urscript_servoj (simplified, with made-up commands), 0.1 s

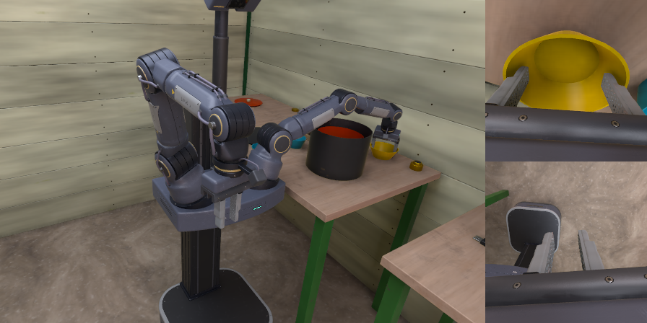R joints -14 20 -11 78 -16 84 -5, 481 -253 247, 0 0 -100, 18 -98 0, 30. L joints 82 48 -2 35 -14 61 -143, 100 884 46, -15 30 -94, -90 -43 1, 92. Torso joints 588. Base. Camera 989 -566 681, -74 50 -44, 53 84 6
right: servoj([-0.2404, 0.3476, -0.1930, 1.3700, -0.2843, 1.4585, -0.0898])
right: rq_move(186)
left: servoj([1.4309, 0.8367, -0.0294, 0.6090, -0.2387, 1.0652, -2.4905])
left: rq_move(43)
set_torso([0.588])
set_base([0.000, 0.000, 0.0000])

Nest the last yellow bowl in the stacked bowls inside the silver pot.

left: servoj([1.4307, 0.8345, -0.0293, 0.6070, -0.2385, 1.0690, -2.4909])
left: rq_move(38)
set_base([0.000, 0.000, -0.0001])
